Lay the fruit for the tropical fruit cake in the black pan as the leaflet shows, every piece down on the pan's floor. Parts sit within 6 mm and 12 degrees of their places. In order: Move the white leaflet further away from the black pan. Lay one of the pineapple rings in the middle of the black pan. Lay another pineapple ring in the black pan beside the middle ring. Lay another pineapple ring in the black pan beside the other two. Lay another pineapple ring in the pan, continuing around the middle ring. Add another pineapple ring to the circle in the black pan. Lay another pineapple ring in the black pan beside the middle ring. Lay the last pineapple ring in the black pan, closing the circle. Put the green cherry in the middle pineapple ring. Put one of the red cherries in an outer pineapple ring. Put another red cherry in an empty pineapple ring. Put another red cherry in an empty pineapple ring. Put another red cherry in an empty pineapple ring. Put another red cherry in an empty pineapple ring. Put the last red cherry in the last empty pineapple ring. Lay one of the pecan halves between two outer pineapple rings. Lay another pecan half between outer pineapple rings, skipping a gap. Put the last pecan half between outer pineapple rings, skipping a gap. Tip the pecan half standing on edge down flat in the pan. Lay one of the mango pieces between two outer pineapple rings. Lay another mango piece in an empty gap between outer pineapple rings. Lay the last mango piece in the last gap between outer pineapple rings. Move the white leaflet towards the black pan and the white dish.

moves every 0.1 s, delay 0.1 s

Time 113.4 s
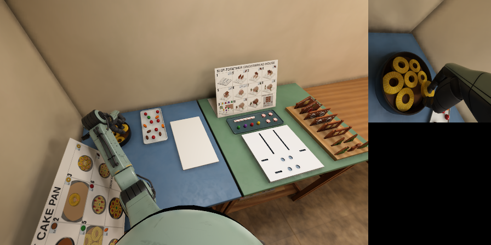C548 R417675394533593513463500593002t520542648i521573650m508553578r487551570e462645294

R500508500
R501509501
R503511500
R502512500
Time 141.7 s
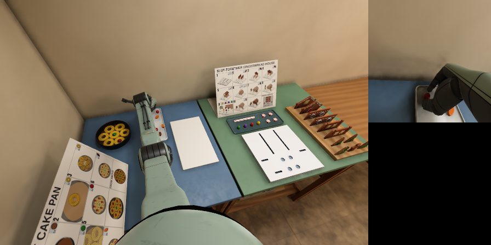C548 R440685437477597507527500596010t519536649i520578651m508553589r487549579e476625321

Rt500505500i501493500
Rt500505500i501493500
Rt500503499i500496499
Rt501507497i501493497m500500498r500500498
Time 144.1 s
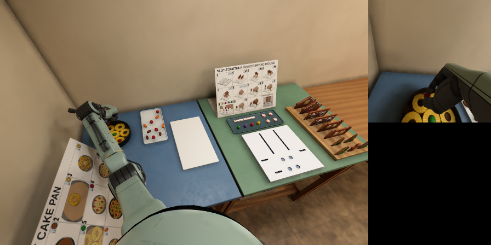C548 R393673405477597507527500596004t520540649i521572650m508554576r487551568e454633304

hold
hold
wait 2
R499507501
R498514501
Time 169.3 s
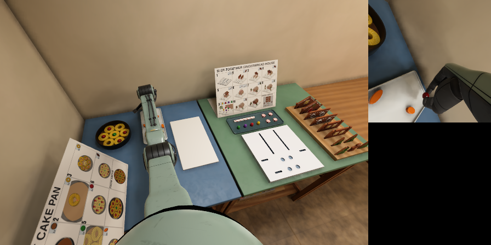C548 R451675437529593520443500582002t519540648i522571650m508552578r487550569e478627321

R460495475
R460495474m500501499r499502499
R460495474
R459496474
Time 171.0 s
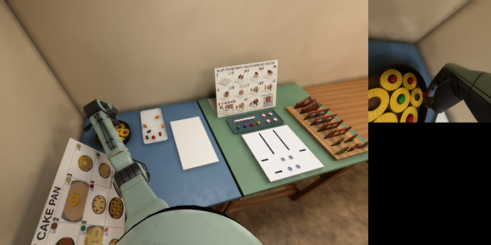C548 R405674408529593520443500582003t520540649i522571650m508554576r486552567e457634305

R500517503
R500516501
R500512500
R500506500
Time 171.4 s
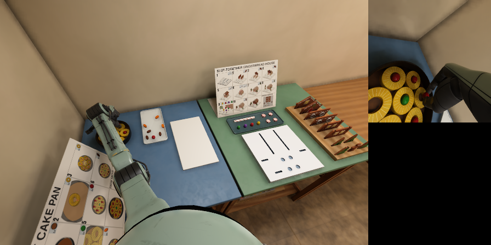C548 R405680409530593520443500582003t520541649i522571650m508554576r486552567e458633305

hold
R501501499
hold
R500500500
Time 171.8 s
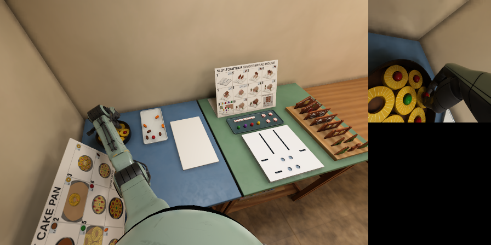C548 R405682409529593520443500582003t520540649i522571650m508554576r486552567e458634305

Rt502508498i501492498
Rt500503499i500498499
Rt500499500i500501500
hold
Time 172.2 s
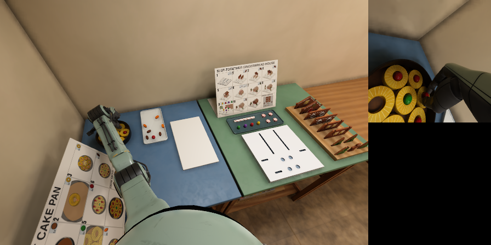C548 R405682409529593520443500582004t520540649i521572651m508554576r486552567e458634305

Rt500499500i500501500
hold
Rt500497500i500503500
Rt500495500i499505500m500499503r500498504
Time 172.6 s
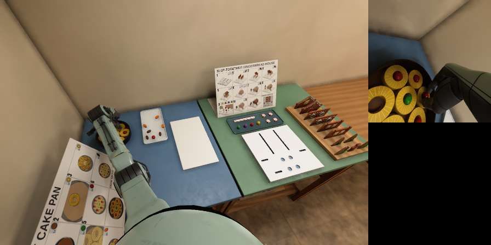C548 R405682409529593520443500582006t520538649i521573650m508554576r486552567e458634305

Rt500497500i499506500m500499504r500499506
Rm500499509r501499506
R500499500i500501500m500499505r501499506
R500494500i500499500r500499506
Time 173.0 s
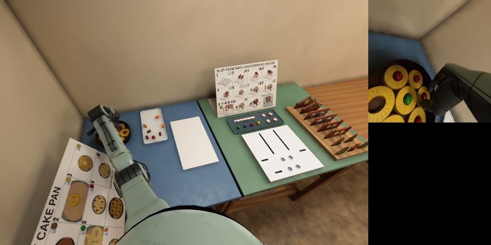C548 R405682409529593520443500582012t520535649i521578650m508553579r486551572e458634305

R501487500i500498500m500500503r500498505
R506482498499498501500
R513480496498495503500
R526485494497493504500m500500503r500500501
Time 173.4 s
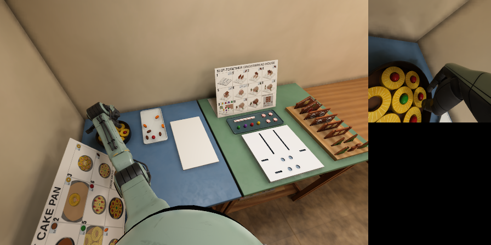C548 R406677409528594520442500581011t520535649i521578650m508552586r486548579e459634305

R538492491495491505500
R546496488494489506500
R550498486493488506500m500500501
R551499486493488506500
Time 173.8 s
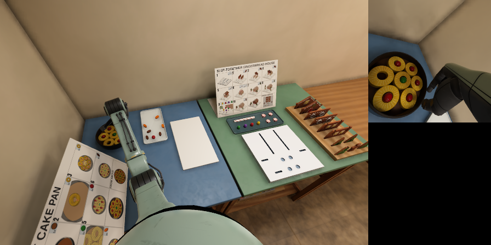C548 R420673404518597518431499573011t520535649i521577650m508552589r487548580e471642302

R551499487492487506500
R551499487491487505500
R550499487491487505500
R545501489492488504500
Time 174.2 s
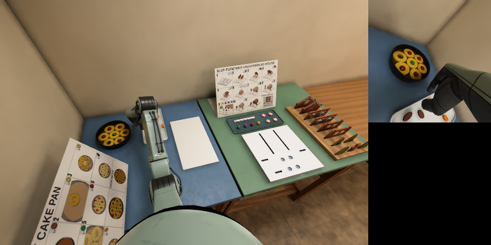C548 R442672398507599511418499558011t520535649i521577650m508552589r487548580e486647301

R539503491492490503500
R527507493494493502500
R517510496496496501500
R508507498
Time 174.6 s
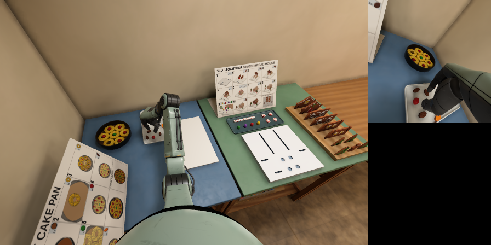C548 R457673393501600503411500546011t520535649i521577650m508552589r487548580e495647303

R503502499499499500500
hold
hold
hold
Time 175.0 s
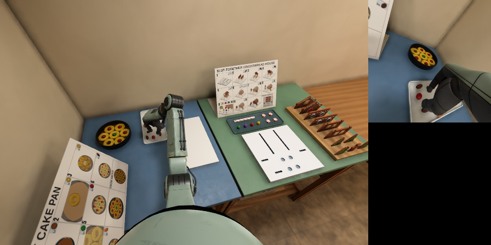C548 R460675392500600500410500543011t520535649i521577650m508552589r487548580e496647303

R495507497t499498500i499502500
R492514493t499497500i499503500
R494517494
R498516498
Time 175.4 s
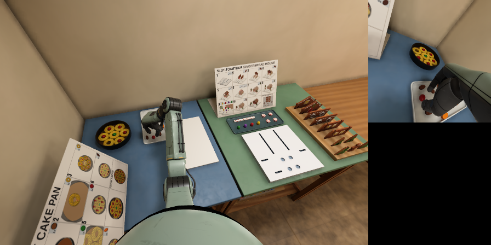C548 R458679390500600500410500543014t519533649i520579650m508552589r487548580e496648301

R500513500
R501509500
hold
hold
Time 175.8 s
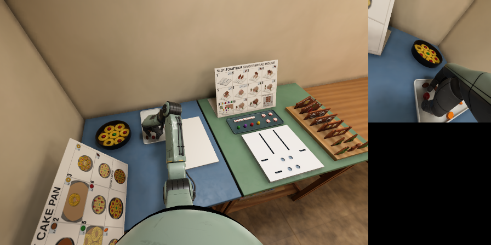C548 R458684390500600500410500543015t519532649i520580650m508552589r487548580e495650299

hold
R500500500
Rt500504500i500497500
Rt500508500i501493500
hold
Rt500507500i501493500
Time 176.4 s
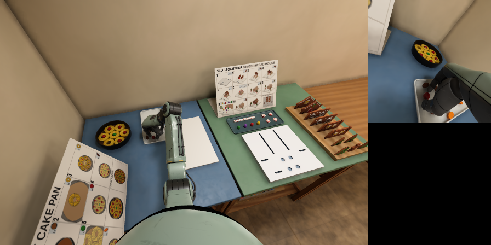C548 R458684390500600500410500543010t519535649i520577651m508552589r487548580e495650299

Rt500506500i501493500
Rt500503499i500496499
Rt501507497i501493497m500500498r500500498
Rt501511496i501490496m500499496r500500496
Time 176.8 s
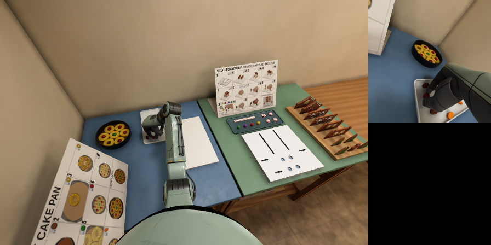C548 R458684390500600500410500543004t519540650i521572651m508552589r487548580e495650300

R500499500
R500494500t501511497i502490497m500500496r500500496
R499487500m500500496r500500497
R494482499m500500496r500500497
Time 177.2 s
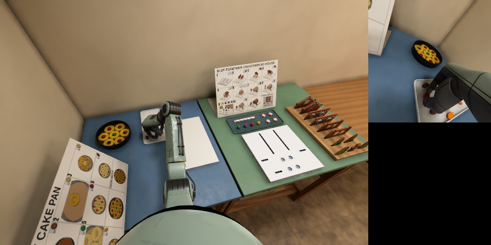C548 R458684390500600500410500543002t519541649i521572650m508552586r487549576e495650300

R487479499m500500496r500501497
R475483497500499500500
R462489495m500500496r500501497
R453493493500499500500
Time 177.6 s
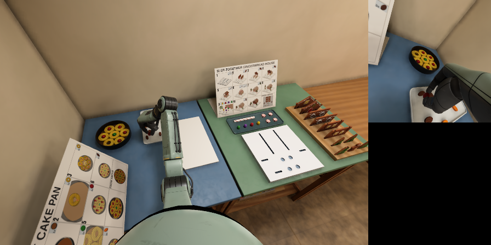C548 R452675390500600500409500542002t519541649i522572650m508552580r487549572e492648302

R449494493500499500500m500501497r500501497
R448494492500499500500
R448494492500499500500
R447495492500498501500m500501499r500501499
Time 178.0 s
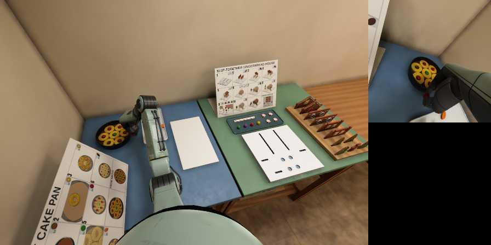C548 R430672387501600500409501541002t519541649i522572650m509553576r486551568e483646302

R448495493
R453497493
R460500494501499501500
R471506495
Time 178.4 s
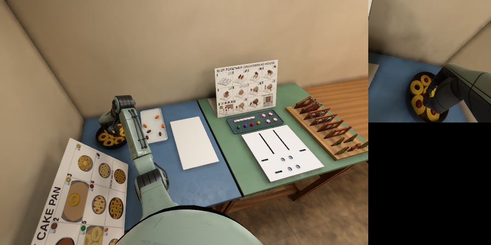C548 R407670384501600500408501539003t519541649i522572650m509554576r486551567e472642303

R483510498
R493507499500500500500
hold
R501500500
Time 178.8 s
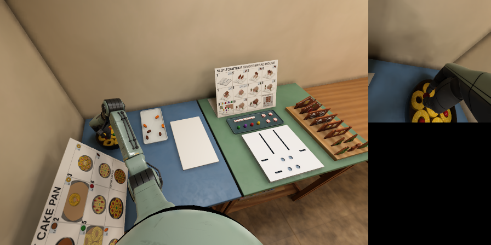C548 R398673382501600500408501539003t519541649i522572650m509554576r486552567e467640303

hold
hold
hold
R499507499
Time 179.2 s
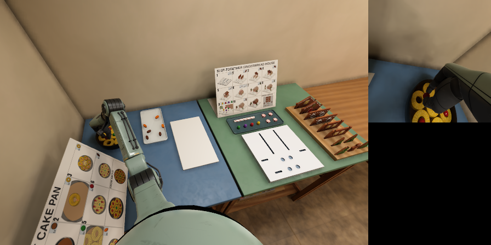C548 R398674382500600500408500539003t519541649i522572650m509554576r486552567e468640303

R498515497
R499518497
R500516499
R500512500
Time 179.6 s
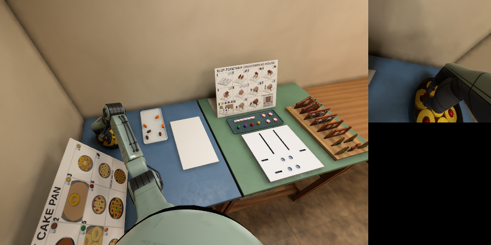C548 R398680381500600500408501539003t519541649i522572650m509554576r486551567e468642302

R500508500
hold
hold
Rt502508498i501492498
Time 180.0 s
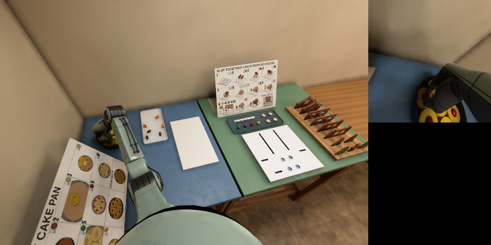C548 R398682382500600500408500539003t519541649i522572650m509554576r486551567e468642301

Rt500503499i500497499
Rt500499500i500501500
hold
Ri500501500
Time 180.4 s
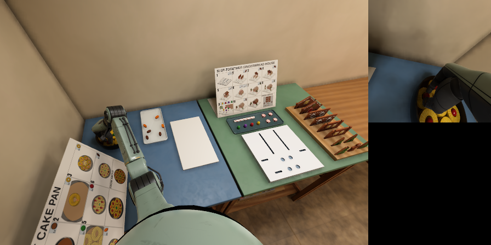C548 R398682381500600500408500539005t519539649i522573650m509554576r486551567e468642301

Rt500499500i500501500
Rt500497500i500503500
Rt500496500i499505500
Ri499506500
hold
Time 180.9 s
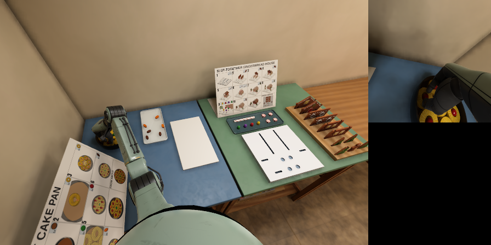C548 R398682381500600500408500539008t519537649i522574650m509554576r486552567e468642301

R500499500i500503500
R500494500
R501488500500501500500i500499500m500499503r500499502
R505483501500504500500i500498500m500499507r500499506
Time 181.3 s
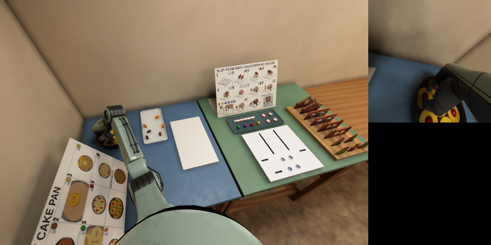C548 R398681381500600500408500539013t519535649i521580650m509554576r486552567e468642301

R511481502500507500500m500500507r500499506
R523486505500510500500m500500504r500499507
R534493508500513500500m500498505r500499506
R542496509500515500500m499499506r500498505
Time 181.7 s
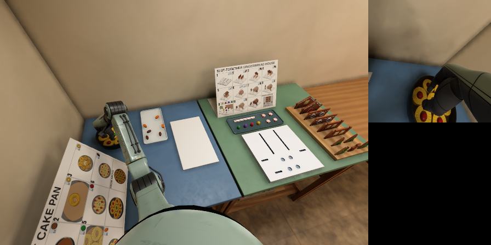C548 R403674383500600500412500548012t519535649i521578650m509553583r487550574e470644300

R547498510500516500500m499500506r500499503
R548499511499517500500m500501502
R547500511499517499500m500501501
R545500510500517499500
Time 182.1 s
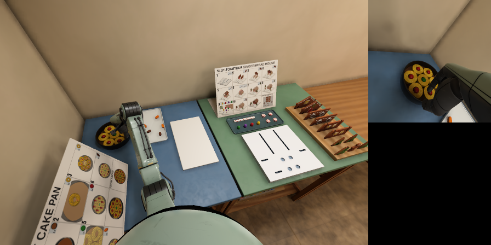C548 R423673387499600500427499568011t519535649i521578650m508552589r487548579e479649297

R544500510500517499500m500500501
R544500510500517499500
R544499510500517499500
R544500509500517499500
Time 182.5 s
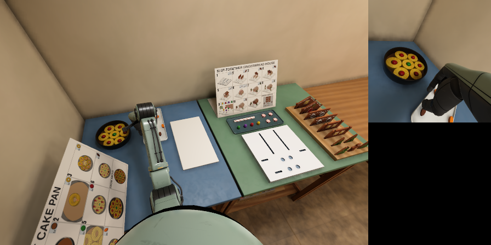C548 R443673391499600500447500585011t519535649i521578650m508552589r487548579e486652294

R543500509500517499500
R538502509500515500500
R533504508500513500500
R524508505500510499500
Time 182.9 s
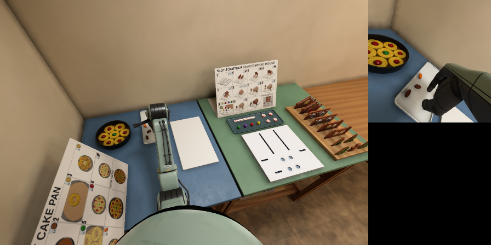C548 R462673395499600500470500595011t519535649i521578650m508552590r487548579e491654292

R515510503500506499500
R507506502500503499500
hold
hold
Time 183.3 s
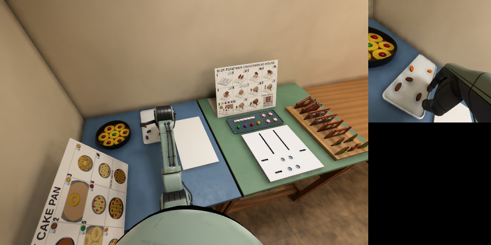C548 R470676397500600500481500598011t519535649i521578650m508552590r487548579e493655291

hold
hold
R494505500501500500500t500497500i499503500
R488510501502500500500t500494500i499505500
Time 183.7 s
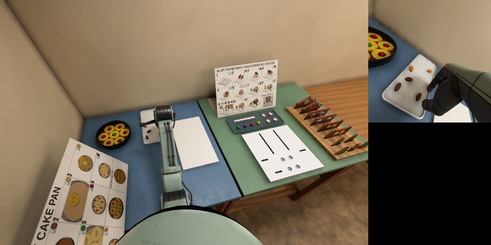C548 R470676397500600500481500598011t519535649i521578650m508552590r487548579e493655291

R491512500
R497511500
R500511500
R501511500
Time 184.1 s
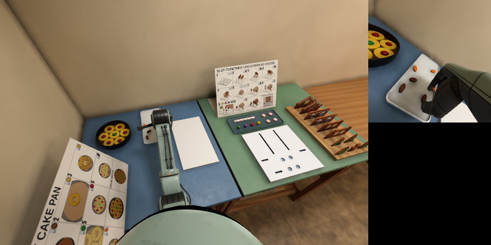C548 R466682397500600501481499598019t519529649i520583650m508552590r487548579e492656289

R501511500
R500510500
hold
R500503499
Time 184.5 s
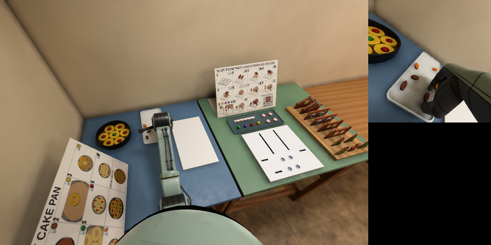C548 R466686397500600501481499598020t519529649i520583650m508552590r487548579e492657288

R500503500t501500500
hold
Rt501503500i500498500
Rt500506500i500495500
Ri500495500
Rt501506500i501495500
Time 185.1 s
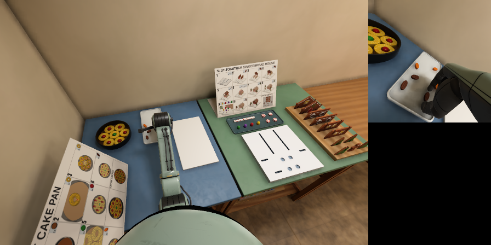C548 R466685397500600501481499598018t519529649i520581650m508552590r487548579e492656288

Rt501506500i501495500
Rt501506500i501495500
Rt501503499i500498499
Rt501503499i500498499m500500498r500500499
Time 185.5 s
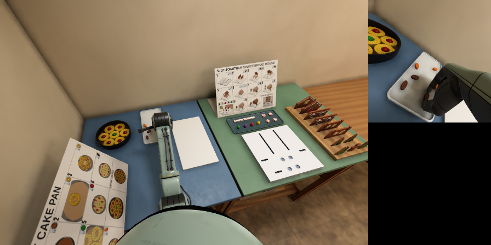C548 R466685397500600501481499598012t519533650i521576651m508552590r487548579e492656288

R500503500m500500497r500500498
R500500500m500500497r500500497
R500495500
R499488500
R497484500501498499500
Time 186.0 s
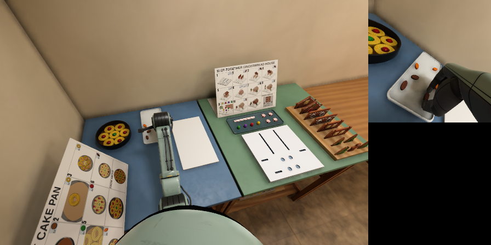C548 R466685397500600501481499598012t519533649i521576650m508552587r487548577e492656288

R491484502501496498500
R484485503501494496500
R475489504501492495500
R468492505501491494500
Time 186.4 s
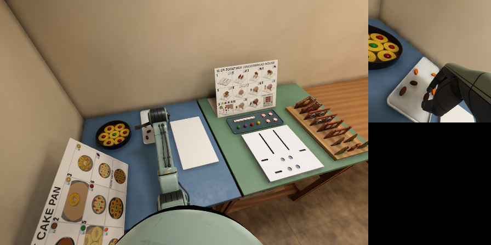C548 R464678398502600503477498597012t520533649i521576650m508552586r487548576e490655291

R462493506502489494500
R458494507502488493500
R456494507503488493500
R455494507504487493500
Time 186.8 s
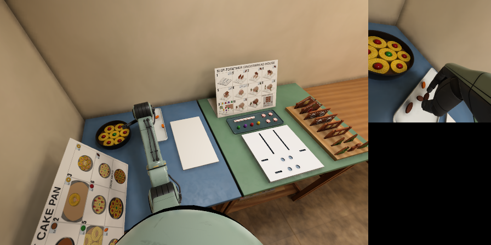C548 R447675401513599506460500591012t520533649i521576650m508552586r487548576e482650296

R457495506504487493500
R460495505504487494500
R465496504504489495500
R470497504505490496500t499503499m500500499
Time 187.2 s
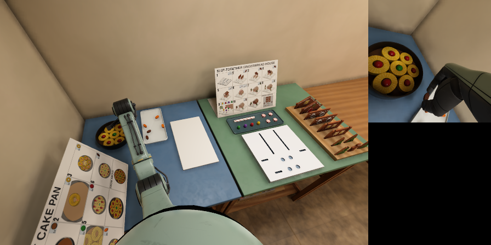C548 R430673404521597513444500583012t520533649i521576650m508552586r487548576e472644301

R474500504504491496500
R478503503503493497500
R485507502502495498500
R491509501502497499500
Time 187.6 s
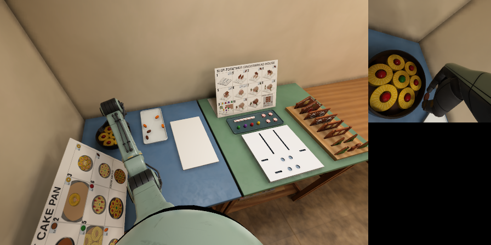C548 R416672406526594523432501573012t519533649i521576650m508553586r487548576e466640302

R496507500
hold
R501500500
hold
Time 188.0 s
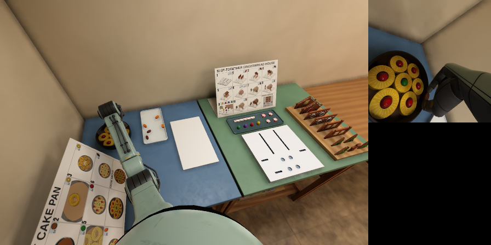C548 R414675407526593525430500571012t519533649i521576650m508553586r487548576e466640302

hold
hold
R501504502
R501508503
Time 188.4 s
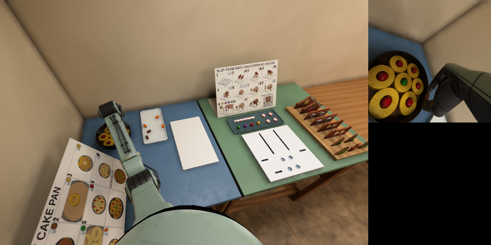C548 R414675407526593525430500571012t519533649i521576650m508553586r487548576e466640302

R501509503
R501508501
R501509501
R501509501
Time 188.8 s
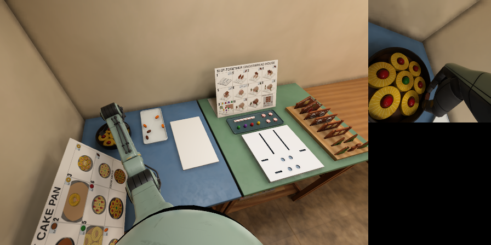C548 R414679408526593525430500572012t518533648i521576650m508553586r487548576e466641302

R502511502
R503513502
Rt503503500
hold
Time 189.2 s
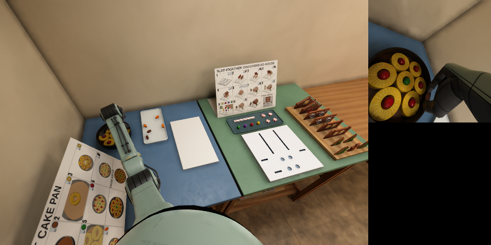C548 R414679409526593526430500572012t517533648i521576650m508553586r487548576e466640303

hold
R501505501
R500499499
R499498499
